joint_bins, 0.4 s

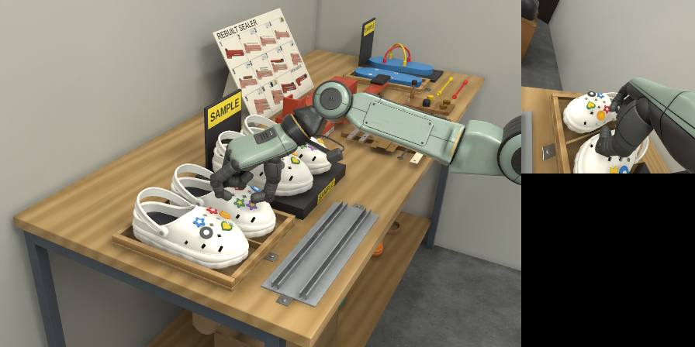R joints -13 14 87 29 -57 -48, 659 237 86, 25 11 -96, 59 77 24, 22, tips 22 28 129, 23 84 131, 8 52 89, -13 49 80. Torso joints 771. Base. Camera 77 963 644, 52 -71 -47, -80 -60 2

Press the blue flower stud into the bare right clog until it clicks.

166 126 114 203 109 27 47 128 128 128 128 128 128 128 128 128 128 128 128 128 128 128 128
